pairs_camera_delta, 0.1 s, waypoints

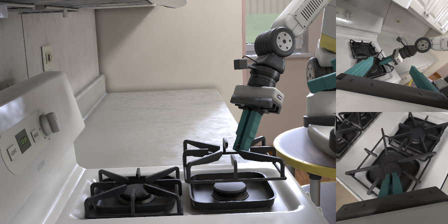R 168 80 1053, -33 92 -19, -71 -11 70, 6. L 312 -74 902, -65 24 72, 61 -41 68, 110. Camera 1307, -5 -98 -20

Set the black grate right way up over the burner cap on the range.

R: position x=+1 y=+21 z=+4 rotation rx=-0.4 ry=-0.1 rz=+0.4 grip=-6 | L: rotation rx=+0.0 ry=+0.0 rz=+0.1
